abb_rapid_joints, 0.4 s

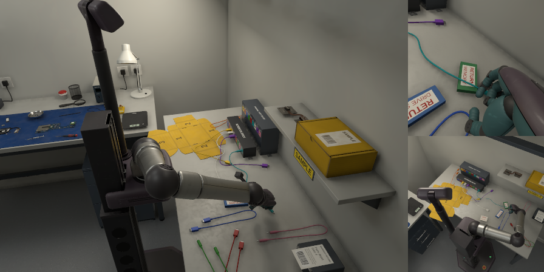R joints 80 72 64 101 -33 34 -35, 489 -139 895, -13 30 -95, 91 41 0, 9, tips 17 30 106, 18 64 108, 7 43 74, -10 40 66, -21 39 60. Torso joints 726. Base. Camera 142 -1012 1819, 13 84 -53, 98 -17 -4
MoveAbsJ [80.1,71.8,63.9,100.9,-32.9,34.0,-34.9], vmax, fine, tool0;
g_MoveTo 8.8;
Set_thumb [17.2,30.0,106.3];
Set_index [17.8,64.4,108.0];
Set_middle [6.6,43.1,74.0];
Set_ring [-9.8,40.1,65.9];
Set_little [-21.0,38.8,59.6];
Set_torso [726.2];
Set_base [0.0,0.0,0.0];

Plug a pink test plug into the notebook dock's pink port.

MoveAbsJ [76.8,80.1,68.5,83.1,-32.8,60.0,-56.4], vmax, fine, tool0;
g_MoveTo 8.7;
Set_thumb [17.1,29.8,106.3];
Set_index [17.8,64.0,107.7];
Set_middle [6.6,43.1,73.4];
Set_ring [-9.9,40.2,65.7];
Set_little [-21.6,38.7,59.6];
Set_base [0.0,0.2,0.0];
